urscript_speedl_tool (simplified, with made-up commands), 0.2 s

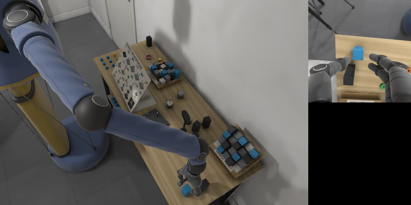R 176 1186 382, -1 100 1, -51 -1 86, 52, tips 0 -38 177, 15 36 178, -15 36 178. Base. Camera 1296, 0 79 61, 100 0 0

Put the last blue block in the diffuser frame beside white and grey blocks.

speedl(in_tool([0.014, -0.028, 0.018, 0.00, 0.00, -0.05]), a=5)
rq_move(169)
set_thumb([0.000, 0.000, 0.000])
set_index([0.000, 0.000, 0.000])
set_middle([0.000, 0.000, 0.000])
set_base([0.000, 0.000, 0.00])
